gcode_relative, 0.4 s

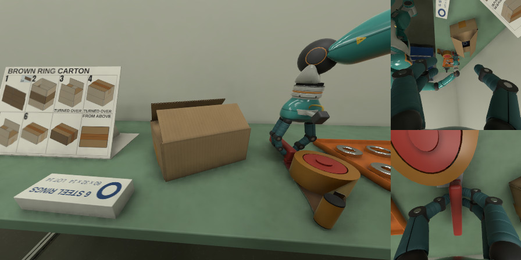R 494 -328 38, 1 1 -100, 25 97 1, 15, tips 0 -17 145, 12 16 146, -12 16 146. L 446 243 399, 10 -66 -74, 99 1 13, 70, tips 0 44 145, 12 -43 146, -12 -43 147. Base. Head -8 22. Camera 200 -13 232, 92 -13 -37, -14 -99 0

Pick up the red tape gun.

T1 G91 G1 X34.7 Y4.7 Z26.1 A10.3 B-9.1 C-0.4 S0.3
T2 G91 G1 X0.0 Y0.0 Z0.0 A0.0 B0.0 C0.0 S70.5
